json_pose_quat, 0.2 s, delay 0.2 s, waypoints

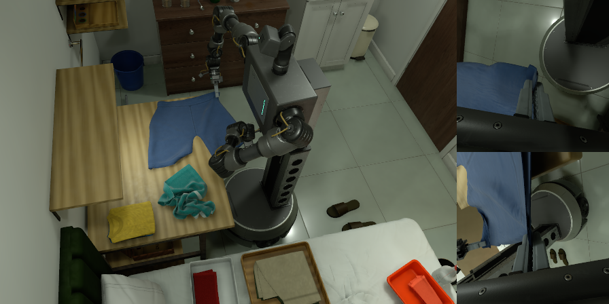R 158 -488 786, 8 72 -69, -12 -68 -72, 3. L 99 -105 791, -18 -35 -92, 5 93 -37, 5. Base. Camera 634 982 2429, -21 -53 -82, -95 30 5
{"right": {"position": [0.158, -0.488, 0.786], "rotation": [0.391, -0.917, 0.070, -0.014], "gripper": 0.003}, "left": {"position": [0.099, -0.105, 0.791], "rotation": [0.083, -0.041, -0.979, 0.184], "gripper": 0.005}, "base": [0.000, 0.000, 0.000]}

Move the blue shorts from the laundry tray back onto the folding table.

{"right": {"position": [0.162, -0.488, 0.781], "rotation": [0.394, -0.916, 0.071, -0.017], "gripper": 0.001}, "left": {"position": [0.104, -0.105, 0.778], "rotation": [0.078, -0.043, -0.978, 0.189], "gripper": 0.007}}
